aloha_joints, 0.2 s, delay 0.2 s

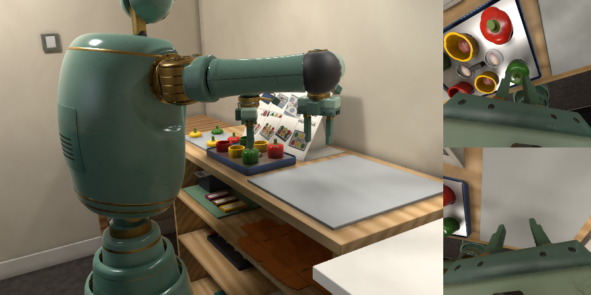R joints 106 61 -97 109 126 -106 62, 477 -307 932, -1 0 -100, 34 -94 0, 51. L joints 99 -2 -95 93 120 -104 86, 405 -83 893, 0 1 -100, -66 -75 -1, 26. Torso joints 261. Base. Camera -380 -1092 1244, 53 80 -27, 82 -57 -6
[1.725, -0.032, -1.654, 1.615, 2.103, -1.816, 1.497, 0.23, 1.858, 1.066, -1.687, 1.906, 2.199, -1.854, 1.082, 0.46, 0.261, 0.000, 0.000, 0.000]

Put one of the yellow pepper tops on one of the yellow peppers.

[1.770, 0.168, -1.622, 1.784, 2.159, -1.857, 1.482, 0.27, 1.856, 1.066, -1.687, 1.906, 2.197, -1.852, 1.081, 0.46, 0.261, 0.000, 0.000, 0.000]
